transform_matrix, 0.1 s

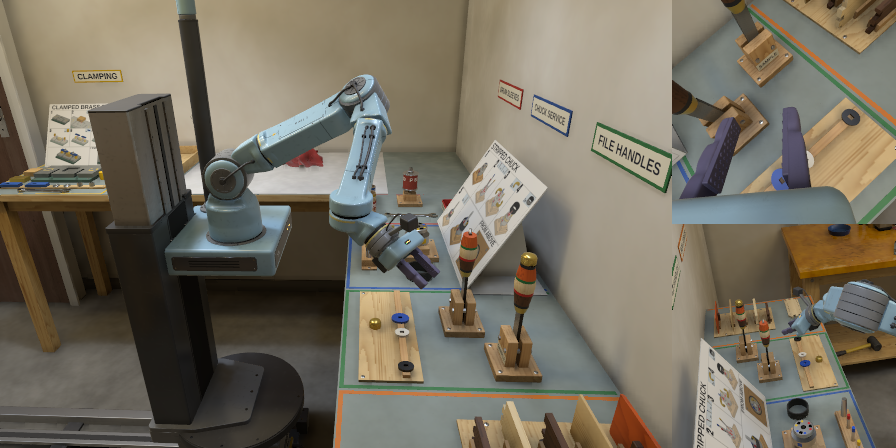R 526 -405 146, 69 -47 -55, -56 -83 0, 41. Base. Camera 419 -1148 592, -6 91 -41, 100 6 -2
matrix: 0.462 -0.556 0.691 0.526 -0.305 -0.831 -0.465 -0.405 0.833 0.004 -0.553 0.146; gripper: 0.041
base: 0.000 0.000 0.000

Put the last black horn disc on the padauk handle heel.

matrix: 0.342 -0.780 0.524 0.498 -0.414 -0.625 -0.661 -0.426 0.843 0.009 -0.537 0.114
